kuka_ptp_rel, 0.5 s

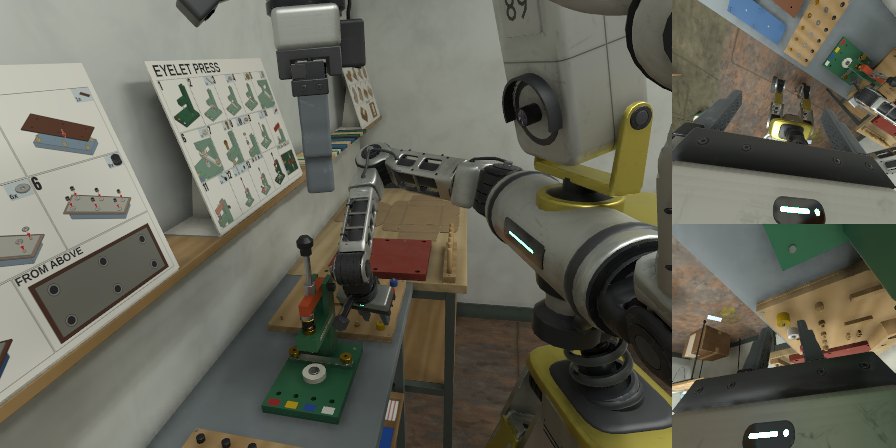R joints 99 49 -128 123 84 -92 11, 288 -299 881, -25 -47 -85, 88 -47 0, 37. L joints 161 18 -131 70 -28 108 -143, 376 147 1347, 0 0 -100, 0 -100 0, 110. Torso joints 427. Base. Camera 369 530 1429, -1 -94 -35, -100 4 -8

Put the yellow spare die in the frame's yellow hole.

R: PTP_REL {A1 -4.55, A2 2.25, A3 0.36, A4 -0.59, A5 -4.80, A6 0.81, A7 -0.52}
L: PTP_REL {A1 -0.01, A2 -0.08, A3 0.02, A4 -0.28, A5 0.02, A6 0.20, A7 -0.07}
SET_torso({t1 -1.0})
